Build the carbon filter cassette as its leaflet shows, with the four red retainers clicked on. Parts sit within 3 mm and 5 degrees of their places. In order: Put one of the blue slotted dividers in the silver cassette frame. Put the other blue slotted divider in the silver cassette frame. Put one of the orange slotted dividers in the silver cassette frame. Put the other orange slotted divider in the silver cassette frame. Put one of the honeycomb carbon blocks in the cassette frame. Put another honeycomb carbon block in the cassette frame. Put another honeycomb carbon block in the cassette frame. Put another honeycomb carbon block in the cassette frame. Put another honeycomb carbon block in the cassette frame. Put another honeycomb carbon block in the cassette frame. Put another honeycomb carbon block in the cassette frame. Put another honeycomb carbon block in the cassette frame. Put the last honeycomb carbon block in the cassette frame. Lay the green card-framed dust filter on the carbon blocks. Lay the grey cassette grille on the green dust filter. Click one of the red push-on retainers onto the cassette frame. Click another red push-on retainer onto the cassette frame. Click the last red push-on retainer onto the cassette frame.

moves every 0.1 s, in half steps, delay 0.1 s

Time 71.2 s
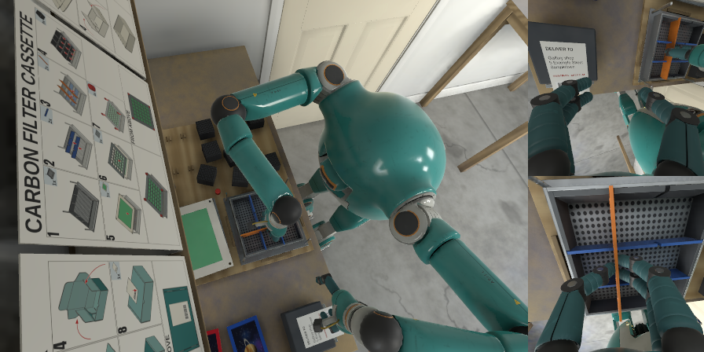C565 R533738313496600507470492595000t500492645i512508647m488509646e496675373 L560705261485594531473466590067t500543645i512458647m488458647e643651236

R498504499
R498506499502498501500
R498508499
R497510501
R497510501
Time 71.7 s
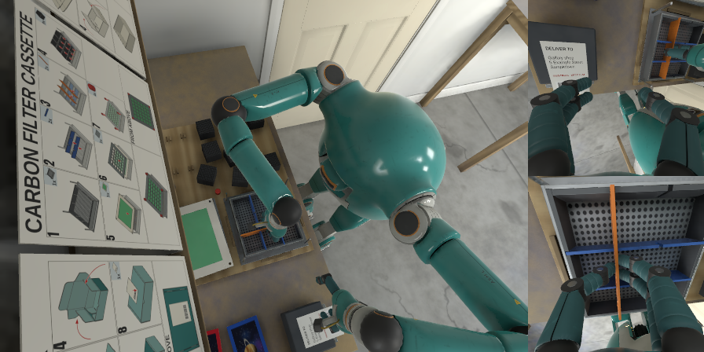C565 R533740313496600508470491595000t500492645i512508647m488509646e497675373 L560705261485594531473466590067t500543645i512458647m488458647e643651236

R498508499503500499500
R498504499
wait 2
R497502501
R498506499
R498510499501502503500
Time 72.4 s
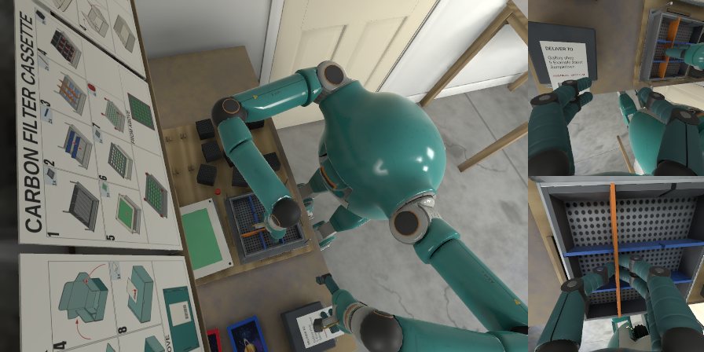C565 R533741313496600509470490595000t500492645i512508647m488509646e497676372 L560705261485594531473466590067t500543645i512458647m488458647e643651236

hold
R497502501500500500500
hold
hold
R500500500
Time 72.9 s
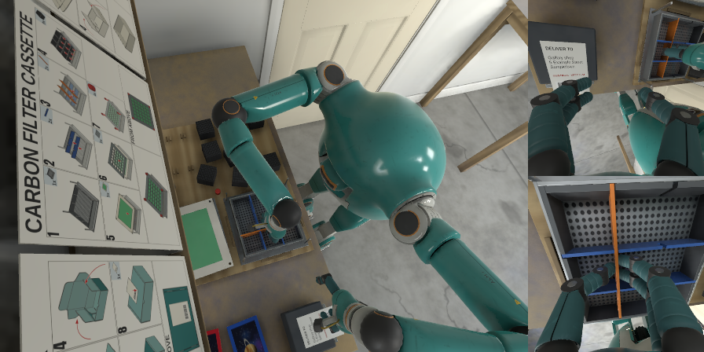C565 R533742313495599509470490595000t500492645i512508647m488509646e497677372 L560705261485594531473466590067t500543645i512458647m488458647e643651236

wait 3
Rt500508497i500491497m500492497
Rt500503499i500497499m500497499
Rt500499500i500501500m500501500
Rt500498500i500502500m500502500
Rt500497500i500503500m500503500
Rt500496500i500504500m500504500
Rt500489500i500511500m500511500
Rt500490500m500509500
Rt500492500
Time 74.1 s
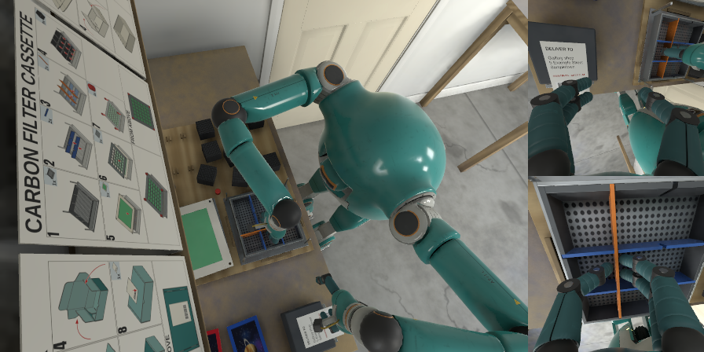C565 R533742313495599509470490595012t500486646i512514647m488515647e497677372 L560705261485594531473466590067t500543645i512458647m488458647e643651236

hold
hold
Ri500500499
R500498500
R498482499
R498460499
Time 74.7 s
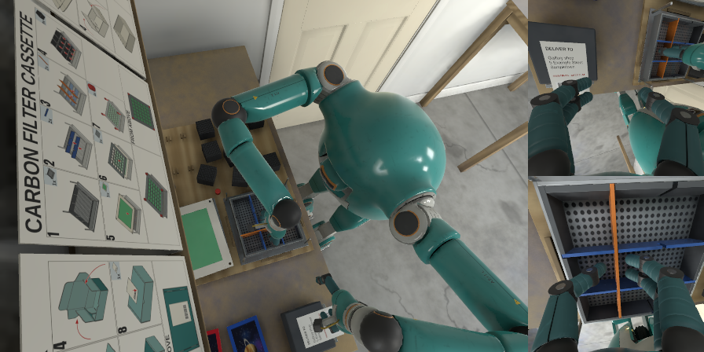C565 R533741313495599509470490595026t500478646i512521646m488521647e497677372 L560705261485594531473466590067t500543645i512458647m488458647e643651236

R497434501500502500500
R491418504498506499500
R468436521495516502500
R442466539492528502500
R429490548491534504500
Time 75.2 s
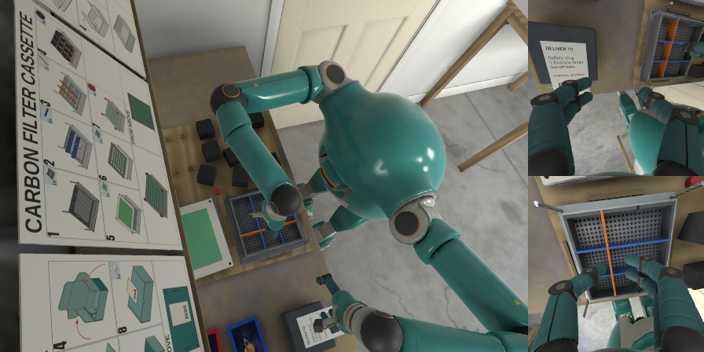C565 R528725316495600507478492597026t500478646i512521646m488521647e496668376 L560705261485594531473466590067t500543645i512458647m488458647e643651236

R425502550491536504500
R427506551491536504500
R427504551490536506500
R427502551490536506500
R428502549491536504500
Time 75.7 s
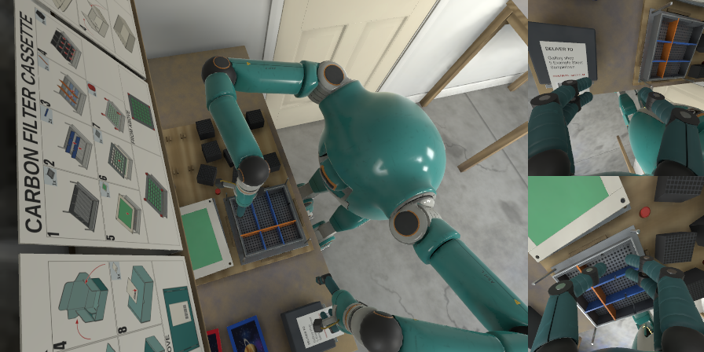C565 R507725329492600500513501599026t500478646i512521646m488521647e489668399 L560705261485594531473466590067t500543645i512458647m488458647e643651236

R428502549491536504500
R426504548490536506500
R428508549488534505500e506496569
R427510551488536505500e508500568
R427508551491536504500
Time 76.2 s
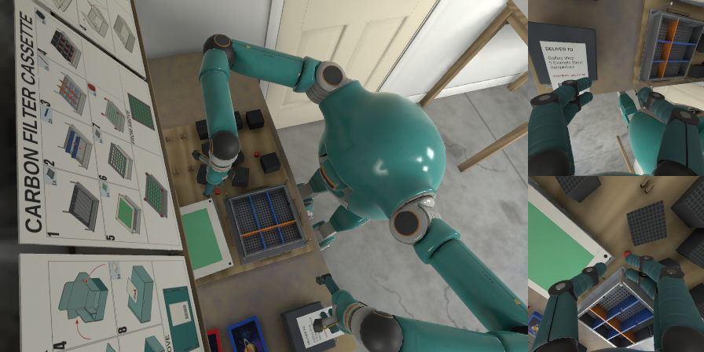C565 R487727342487599493545512589026t500478646i512521646m488521647e488669419 L560705261485594531473466590067t500543645i512458647m488458647e643651236

R426506548491536504500
R426504548490536506500
R428504549490536506500
R428506549490536506500
R429506548490534506500
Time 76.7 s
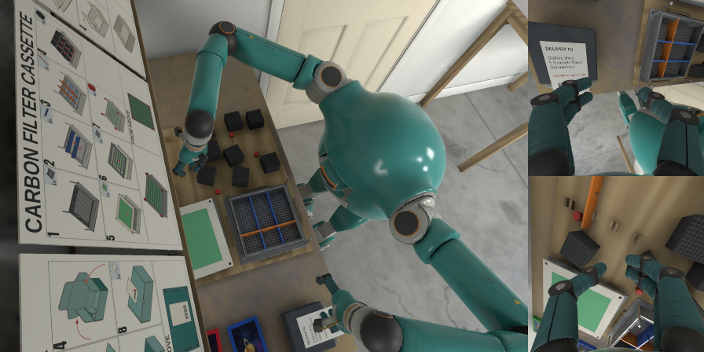C565 R466728355480597490571521567026t500478646i512521646m488521647e491671434 L560705261485594531473466590067t500543645i512458647m488458647e643651236

R430504549489534508500
R434504546486532513500
R435506544487532516500e513500534
R438510543488530514500e512500527
R443520537491524504500e506506515
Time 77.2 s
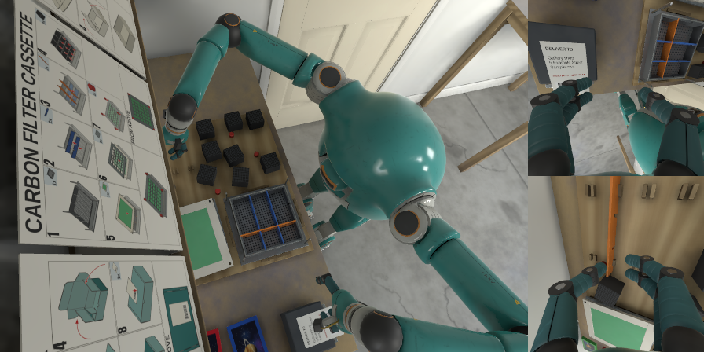C565 R447730367467594487585535539026t500478646i512521646m488521647e495672444 L560705261485594531473466590067t500543645i512458647m488458647e643651236

R451530531496516495500
R470524518500508491500
R489514508502502492500
R497504501503500495500
R500500500501500498500
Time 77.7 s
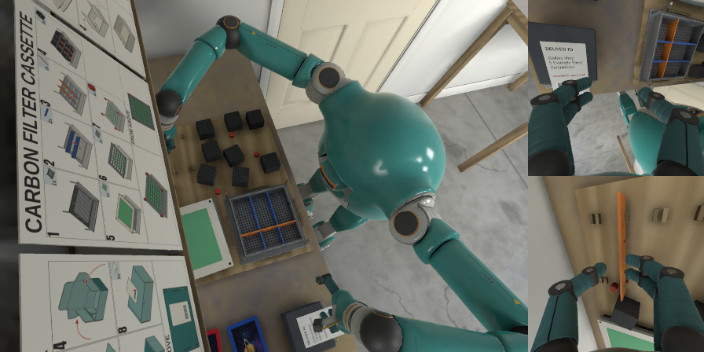C565 R438735373470595489590532529026t500478646i512521646m488521647e494674444 L560705261485594531473466590067t500543645i512458647m488458647e643651236

hold
hold
hold
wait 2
R500502500502500496500
R498506499502500492500
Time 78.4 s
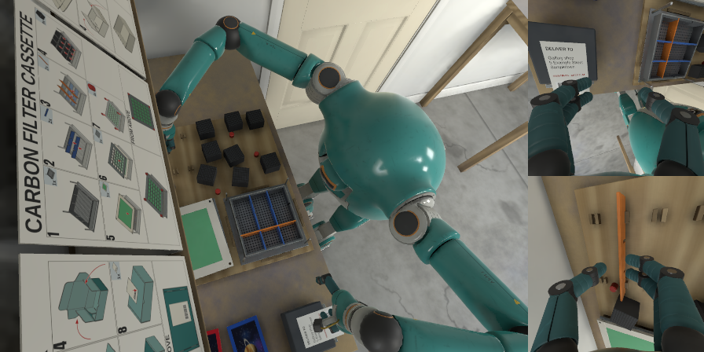C565 R438735373471595489590531529026t500478646i512521646m488521647e494674444 L560705261485594531473466590067t500543645i512458647m488458647e643651236

R496510498505500487500
R498514499506500481500
R496516498507500474500
R496518500508500473500
R496516498509500475500
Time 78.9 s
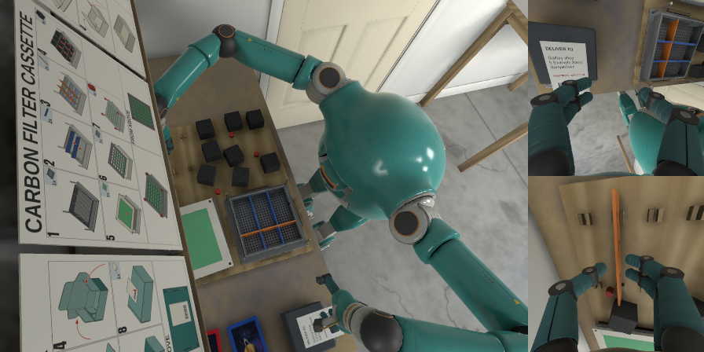C565 R438738372485599493594516530026t500478646i512521646m488521647e491676437 L560705261485594531473466590067t500543645i512458647m488458647e643651236

R498514499508500481500
R498508499504500489500
R498504499501500494500
hold
hold
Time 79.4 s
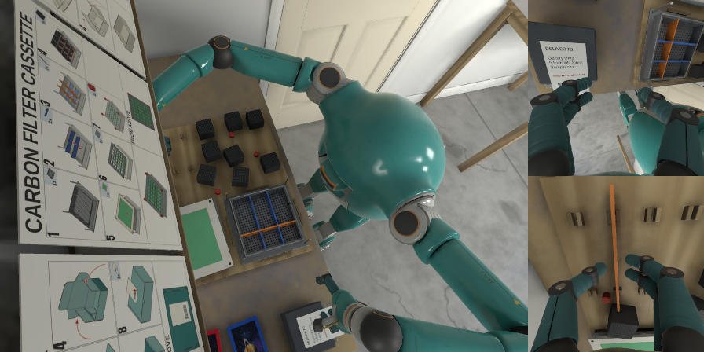C565 R438742372501600498595499531026t500478646i512521646m488521647e489679428 L560705261486594531473466590067t500543645i512458647m488458647e643651236

hold
Rt500505500i500496500m500495500
hold
Rt500505500i500496500m500495500
Rt500505500i500496500m500495500
Rt500505500i500496500m500495500
Rt500505500i500496500m500495500
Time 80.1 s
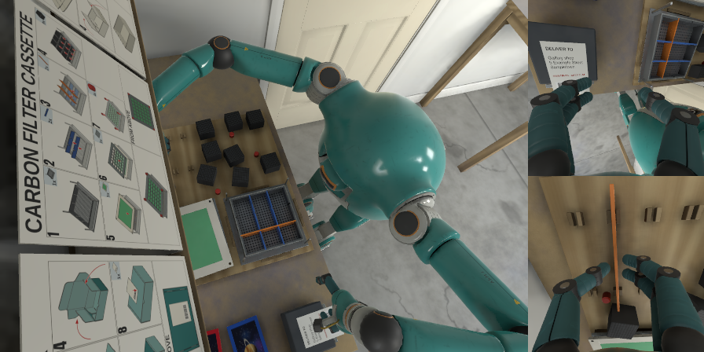C565 R438742372501600498595499531015t500484646i512517646m488515647e489679428 L560705261485594531473466590067t500543645i512458647m488458647e643651236

Rt500505500i500496500m500495500
Rt500505500i500496500m500495500
Rt500505500i500496500m500494500
Rt500503500i500496500m500497500
Rt500500499i500496500m500499499
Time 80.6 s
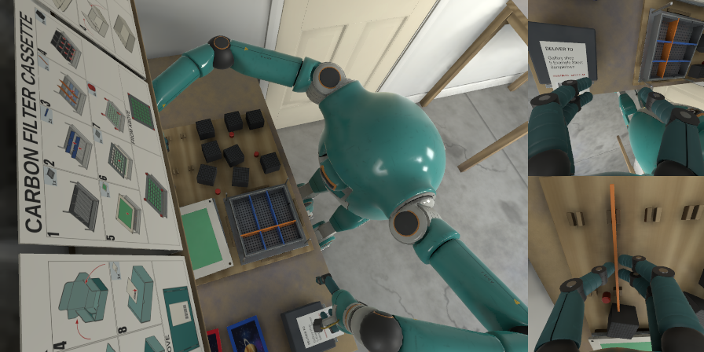C565 R438741372501600498595499531002t500491646i512511646m488509647e489679428 L560705261485594531473466590067t500543645i512458647m488458647e643651236

R500502500t500500499i500495500
Rt500506498i500498499m500495498
Rt500511496i500497498m500492497
Rt500514494i500494496m500490496
Ri500492496
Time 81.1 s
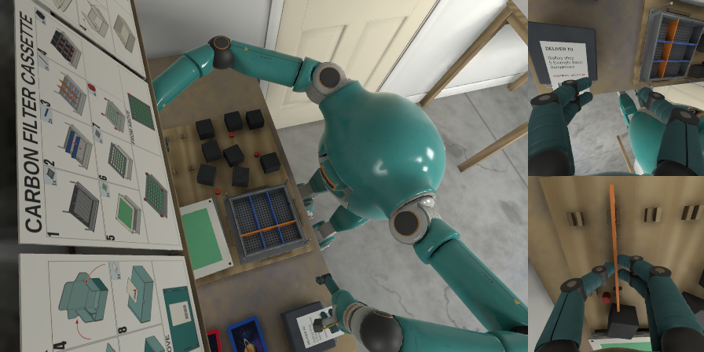C565 R438742372501600498595499531000t500492646i512509647m488508647e489679428 L560705261485594531473466590067t500543645i512458647m488458647e643651236

R502496501501500503500t500511495m500489496
R504486502498500508500
R505482503496500516500
R508486502494500524500
R510492503490500531500
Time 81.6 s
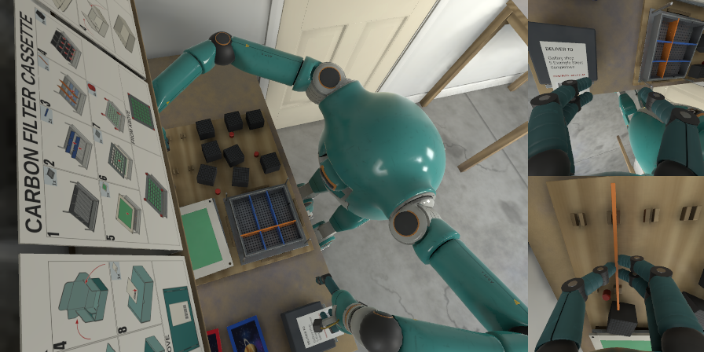C565 R439739372495600497595506531000t500492645i512509646m488508647e490677432 L560705261485594531473466590067t500543645i512458647m488458647e643651236

R511492504489500533500
R514478503489500533500
R512452502489500533500
R518434496491494525500
R533430486499486511500e515468518
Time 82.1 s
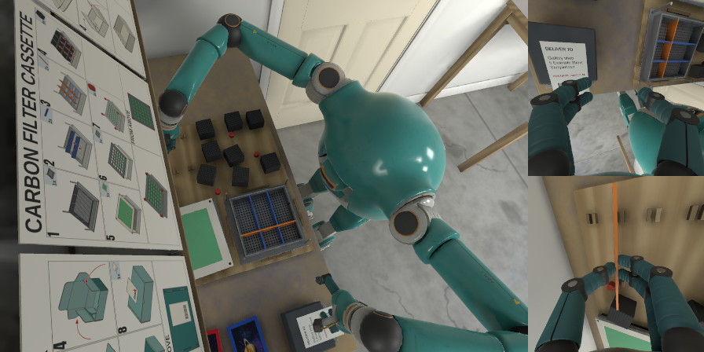C565 R441733373465593488588537529000t500492645i512509646m488508647e496673447 L560705261485594531473466590067t500543645i512458647m488458647e643651236

R544448478505478498500
R553472470510470490500
R557492467512468486500
R558498465510468485500
R557498467508468486500
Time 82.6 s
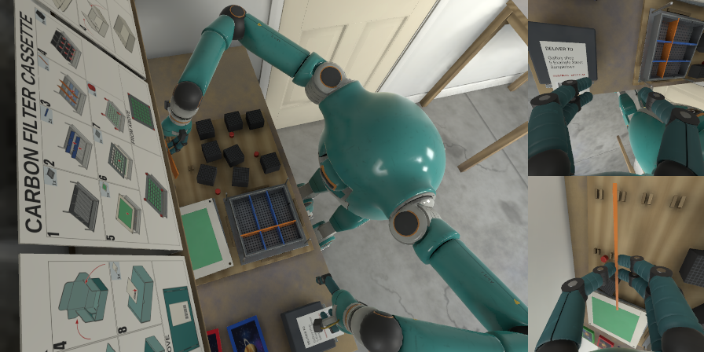C565 R453722367468594484580535549000t500492645i512509646m488508647e497668447 L560705261486594531473466590067t500543645i512458647m488458647e643651236

R559498466506466485500
R558498468506466485500
R557498467504466484500
R557498467502468483500
R557498467502468483500e490500476
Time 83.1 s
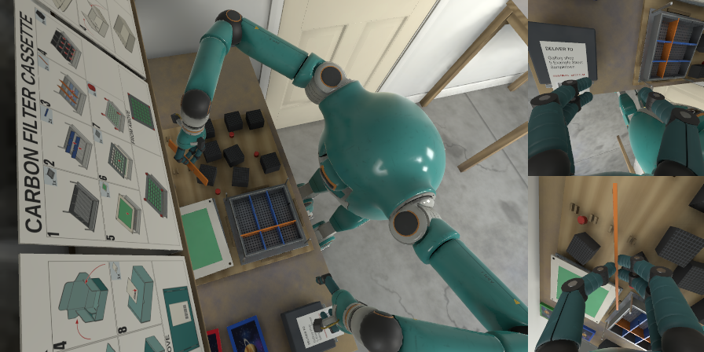C565 R469721358486598483564522573000t500492645i512509646m488508647e494668442 L560705261485594531473466590067t500543645i512458647m488458647e643651236

R559500466500466487500e492496477
R564500466497466494500
R568500467493464501500
R570500468492464502500
R570500468492464502500
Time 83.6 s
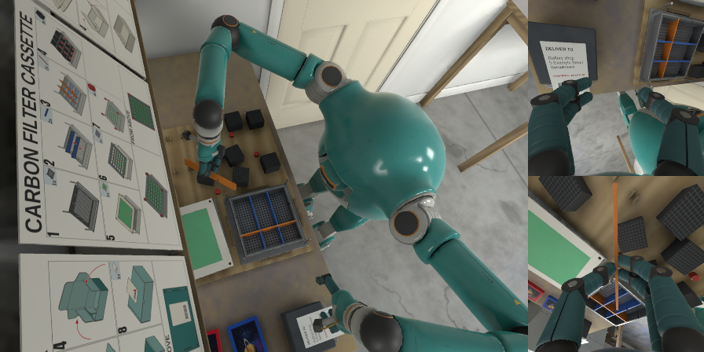C565 R487721349500598479539519590000t500492645i512509646m488508647e492668437 L560705261486594531473466590067t500543645i512458647m488458647e643651236

R568500467493466505500
R569500465493466505500
R569500465492464502500
R569500465492464502500
R568500467492464502500
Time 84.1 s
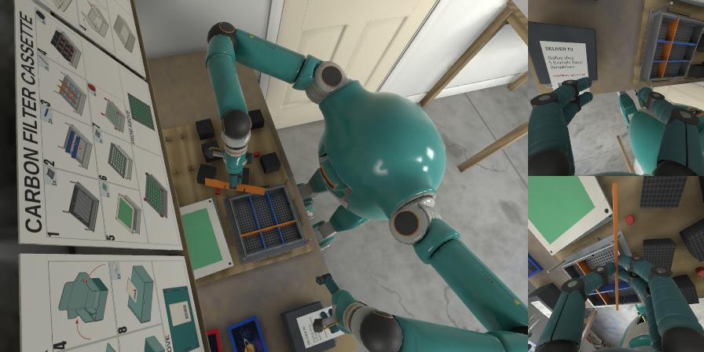C565 R506720340504596473507527596000t500492645i512509646m488508647e490669430 L560705261486594531473466590067t500543645i512458647m488458647e643651236

R568500467491464504500e493500458
R571504466493464505500e492498457
R558520473494470503500
R537546482496480500500
R518554492498490499500
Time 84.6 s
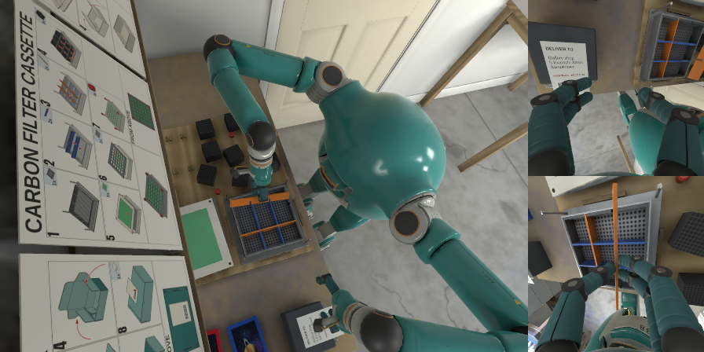C565 R525722332510594468475533591000t500492645i512509646m488508647e488671419 L560705261485594531473466590067t500543645i512458647m488458647e643651236

R508540498
R502524501
hold
hold
hold
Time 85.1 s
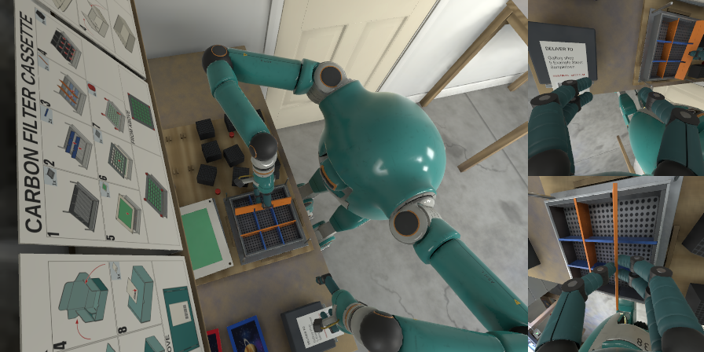C565 R527731331512594468471534590000t500492645i512509646m488508647e487677417 L560705261485594531473466590067t500543645i512458647m488458647e643651236

R500500500
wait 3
R498502499498498499500
R497504496495494497500
R497506496493492496500
R498506499
R500504500
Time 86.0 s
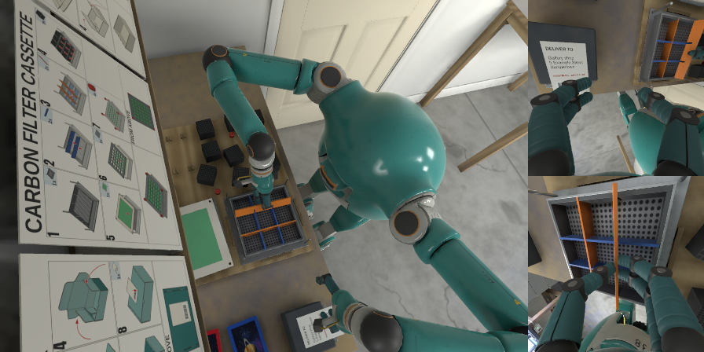C565 R527732330515593466469537587000t500492645i512509646m488508647e487678419 L560705261485594531473466590067t500543645i512458647m488458647e643651236

R502504501
hold
R501502503503500499500
R500502500511500501500
R500500496519500506500
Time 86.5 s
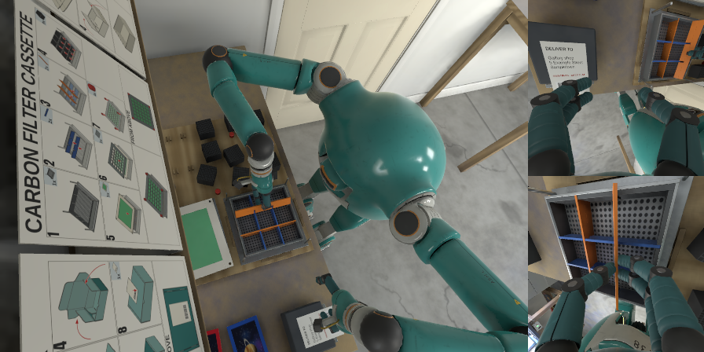C565 R527733330515593466468537587000t500492645i512509646m488508647e487679419 L560705261485594531473466590067t500543645i512458647m488458647e643651236

R502500492525500509500
R503500490527500508500
R503500490527500508500
R503502490527500510500e508474436
R503504490523500508500
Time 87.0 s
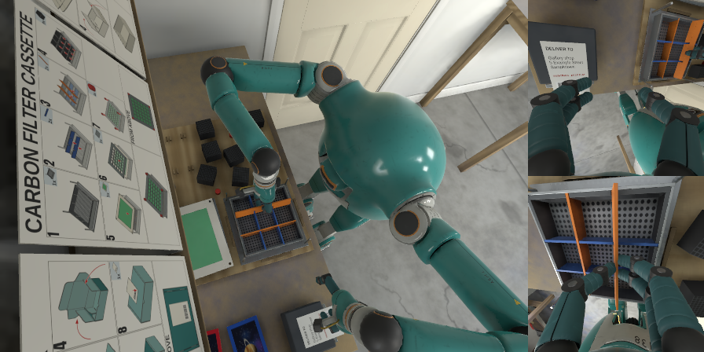C565 R528733329509599487466515593000t500492645i512509646m488508647e488675403 L560705261486594531473466590067t500543645i512458647m488458647e643651236

R502506492518500505500
R501506494513500505500
R501504494511500504500
R502504496510500503500
R501506498
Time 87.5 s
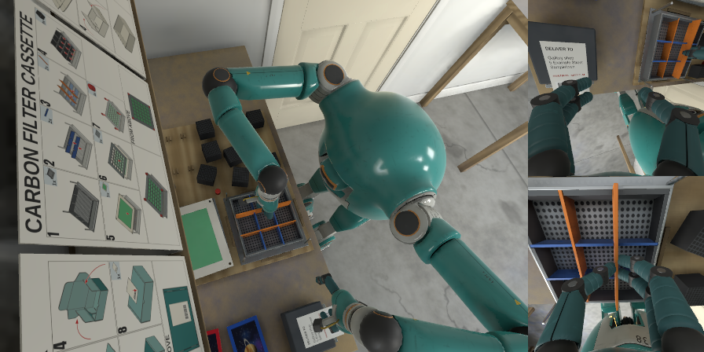C565 R528735327503600504466498594000t500492645i512509646m488508647e490672391 L560705261486594531473466590067t500543645i512458647m488458647e643651236

R500508500502500501500
R500510500
hold
hold
hold
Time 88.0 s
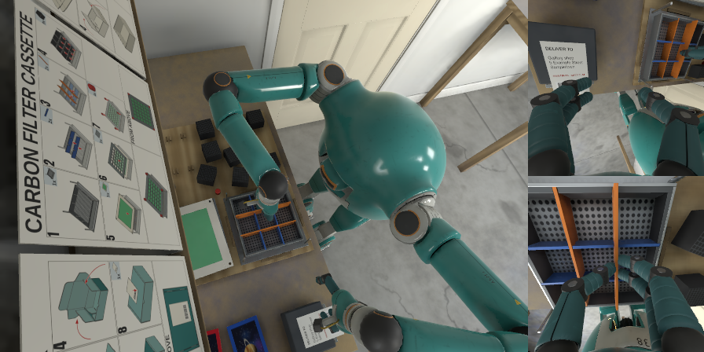C565 R528737327503600506466495594000t500492645i512509646m488508647e490672389 L560705261486594531473466590067t500543645i512458647m488458647e643650236

R500504500
R500508500
R501510498502500501500
R501512498
R500512500504500500500
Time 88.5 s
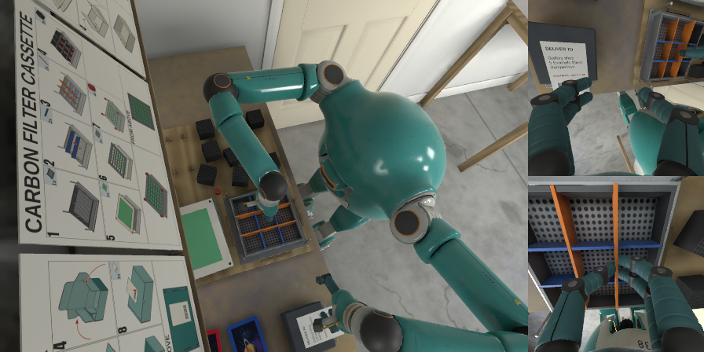C565 R529738327502600507466494594000t500492645i512509646m488508647e490673389 L560705261485594531473466590067t500543645i512458647m488458647e643650236

R500512500
R500508500
Rt500510496i500491496
hold
hold
R500500500
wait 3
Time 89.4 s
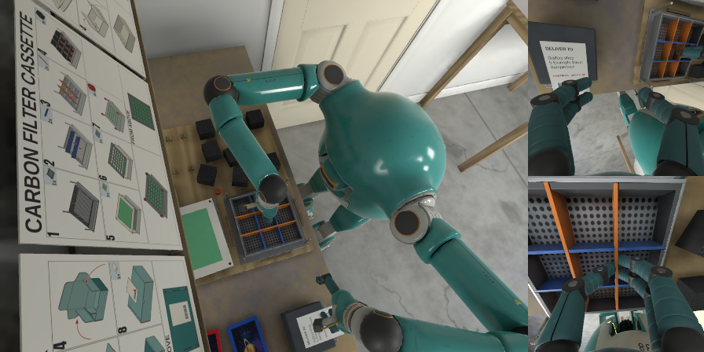C565 R529740327502600508466493594001t500491646i512510647m488509648e491674388 L560705261485594531473466590067t500543645i512458647m488458647e643651236

Rt500506498i500494498m500494498
Rt500501500i500499500m500499500
Rt500499500i500501500m500501500
Rt500498500i500502500m500502500
Rt500496499i500504499m500503499
Rt500493499i500506499m500507499
Rt500485499i500514500m500514499
Rt500479500i500521501m500520500
Rt500475500i500526501m500525500
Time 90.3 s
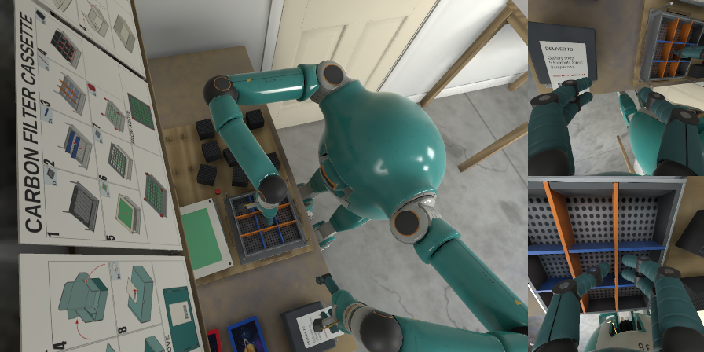C565 R528740327502600508466493594022t500480645i512520646m488519647e491674388 L560705261485594531473466590067t500543645i512458647m488458647e643650236

Rt500481500i500519500m500520500
Ri500510500m500512500
hold
Ri500501500
hold
R500494500
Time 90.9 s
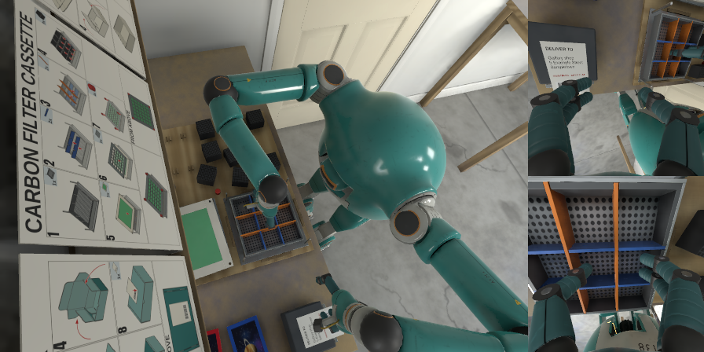C565 R529740327502600508466493594067t500457645i512541647m488541647e491674388 L560705261485594531473466590067t500543645i512458647m488458647e643650236

R501476498
R498454499
R491430500499500502500
R473426504497504505500
R440454510495508509500
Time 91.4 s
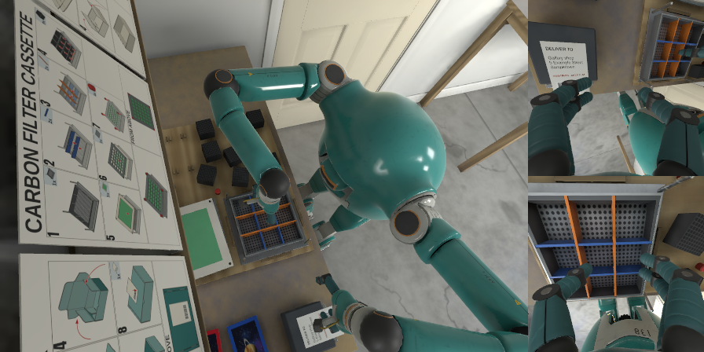C565 R527728327501600508466493594067t500457645i512542647m488541647e491669389 L560705261485594531473466590067t500543645i512458647m488458647e643650236

R411486517493510512500
R399500522491510516500
R399504522490510518500
R400506521491512516500
R398506520491512516500e497500546
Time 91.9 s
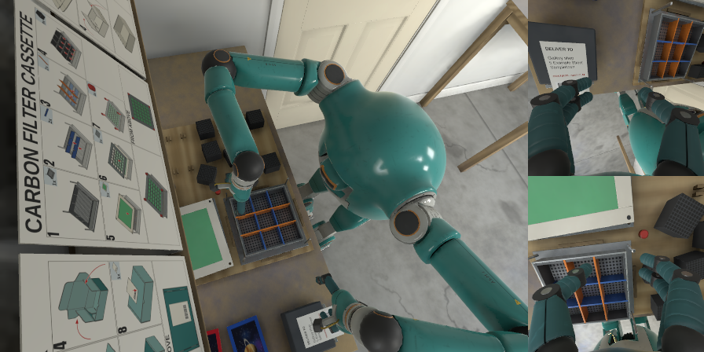C565 R502725331489599501476497597067t500457645i512542647m488541647e489666402 L560705261485594531473466590067t500543645i512458647m488458647e643650236

R398506520490510518500e498502549
R400506521490510518500e499504543
R399508522491512516500e500508538
R397506521490512518500e501508532
R400506521490510518500e501508528
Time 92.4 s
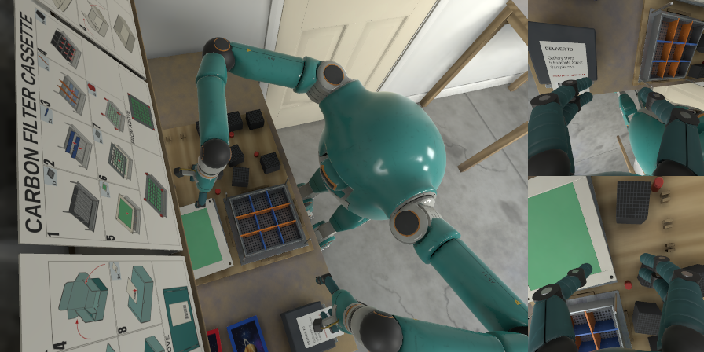C565 R474727336474596494487502599067t500457645i512542647m488541647e488667414 L560705261486594531473466590067t500543645i512458647m488458647e643650236

R405506519491510516500
R418514517492508514500
R436518513493506512500
R459516509
R479514505500502500500
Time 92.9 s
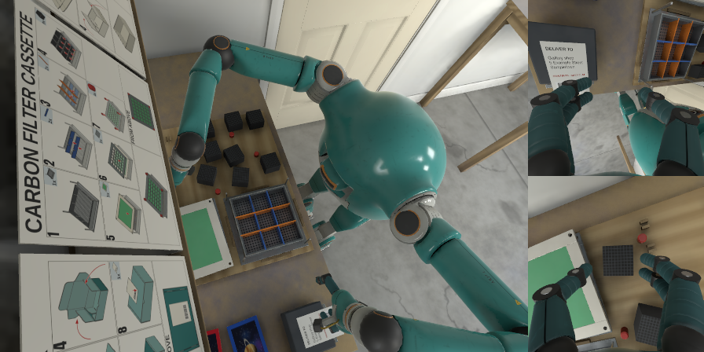C565 R452731340462592490494508599067t500457645i512542647m488541647e488671420 L560705261486594531473466590067t500543645i512458647m488458647e643650236

R490508501
R498502499
hold
hold
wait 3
R500504500
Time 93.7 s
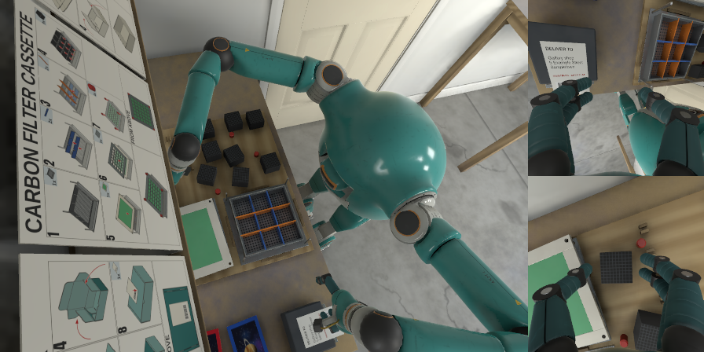C565 R450732341463592491494508600067t500457645i512542647m488541647e488672420 L560705261485594531473466590067t500543645i512458647m488458647e643650236

R501510498500498496500
R499516497504498489500
R499516497505500482500
R499518497505500478500
R499520497506500476500
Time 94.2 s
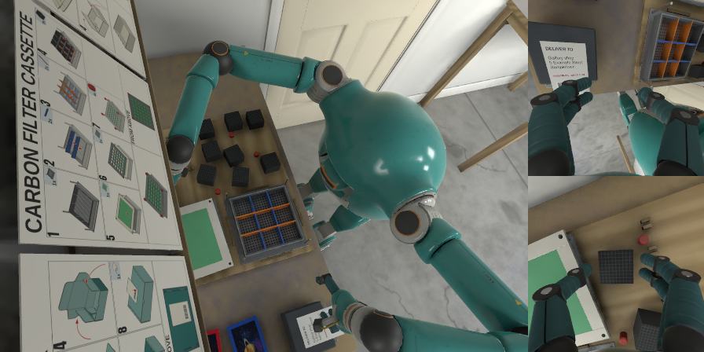C565 R450735340472596493494506600067t500457645i512542647m488541647e488673417 L560705261485594531473466590067t500543645i512458647m488458647e643650236

R499516497507500479500
R499512497505500482500
R498508499504500489500
R498504499503500495500
hold
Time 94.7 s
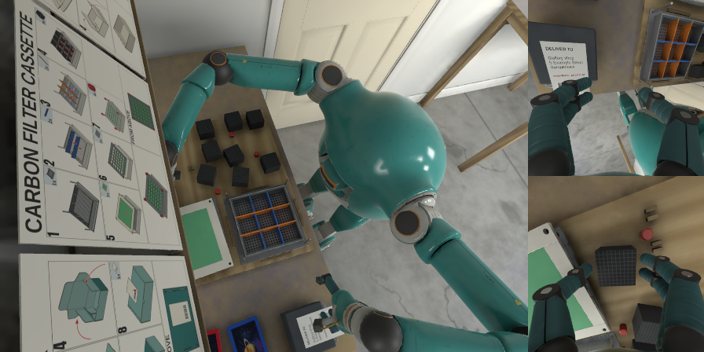C565 R450739340488599498495502600067t500457645i512542647m488541647e487676411 L560705261486594531473466590067t500543645i512458647m488458647e643650236

R500500500
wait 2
Rt500505500i500495500m500495500
hold
Rt500505500i500495500m500495500
Rt500505500i500495500m500495500
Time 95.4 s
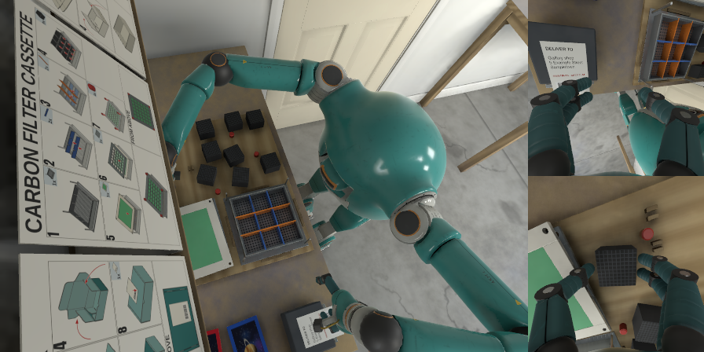C565 R450739340488599498495501600059t500461645i512538647m488538647e487676410 L560705261485594531473466590067t500543645i512458647m488458647e643650236

Rt500505500i500495500m500495500
Rt500505500i500495500m500495500
Rt500505500i500495500m500494500
Rt500503499i500498499m500497499
Rt500508498i500494498m500494498
Rt500513497i500490498m500490498
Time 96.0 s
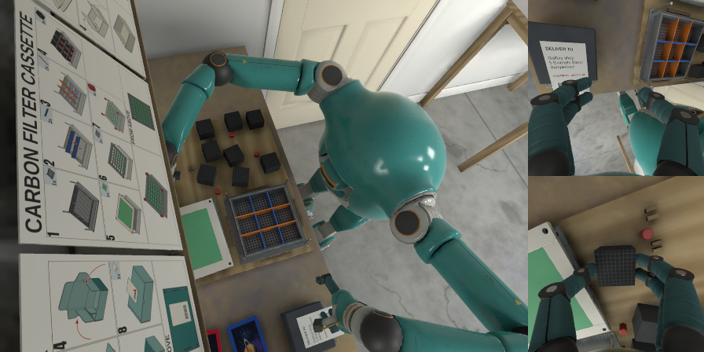C565 R450739340488599498495501600051t500465646i512533647m488533647e487676410 L560705261485594531473466590067t500543645i512458647m488458647e643650236

R500496500498500504500t500514497m500490498
R504490502497500510500t500514497i500490498m500489498
R505486503495500518500
R508486502493500526500
R510472503490498531500
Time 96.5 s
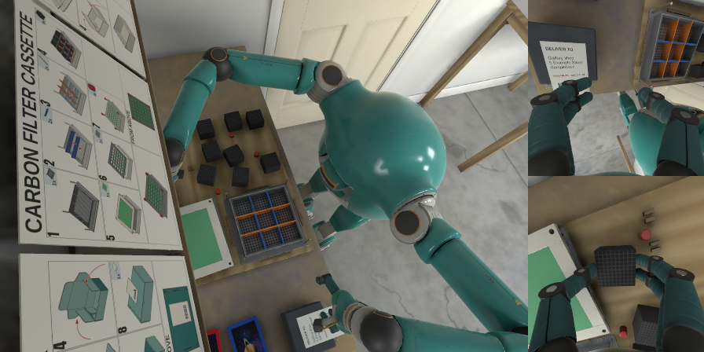C565 R451737340478597495495504600049t500466645i512533646m488533646e487675413 L560705261485594531473466590067t500543645i512458647m488458647e643650236

R511450504490498531500
R518434496493498521500
R533428481498498504500e505460496
R554442468504496489500
R572470455507492479500
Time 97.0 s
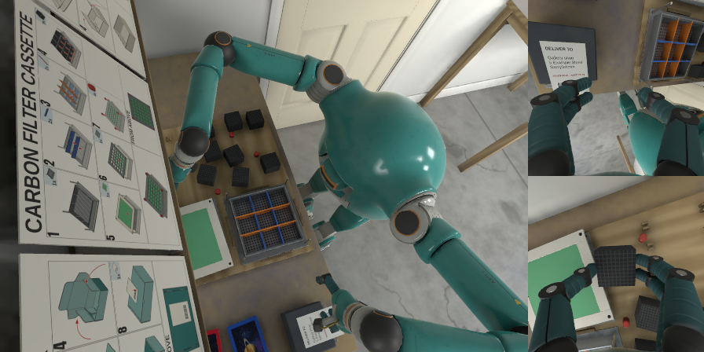C565 R456722338463592489492509599049t500466645i512533646m488533646e489667420 L560705261486594531473466590067t500543645i512458647m488458647e643650236

R582490449508490473500
R586496447509490471500
R586498447506490476500
R590498447503490486500
R591498449498490495500
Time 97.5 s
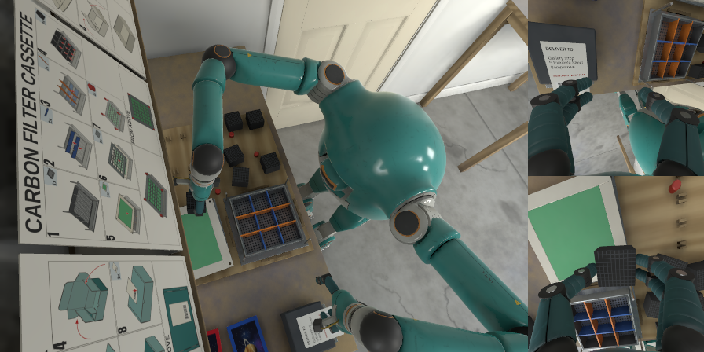C565 R480719325485599493484504599049t500466645i512533646m488533646e489665406 L560705261486594531473466590067t500543645i512458647m488458647e643651236

R590500451497490501500
R591500449497490501500e511488447
R591498449497490501500
R593498450496490503500
R593500450496490503500
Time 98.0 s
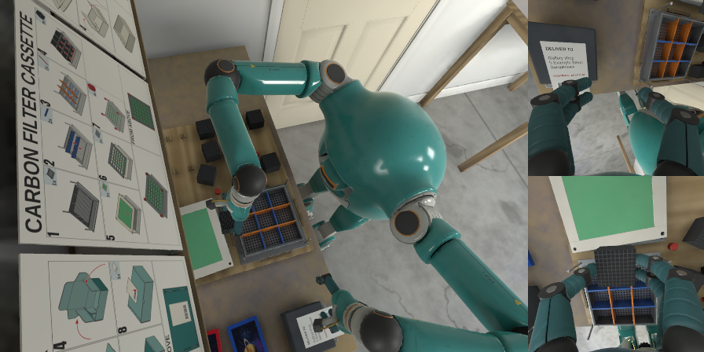C565 R505719311485598490475506597049t500466645i512533646m488533646e492663391 L560705261486594531473466590067t500543645i512458647m488458647e643650236

R580512457497492501500
R557532470497494501500
R532540483
R513534493500498500500
R503522499
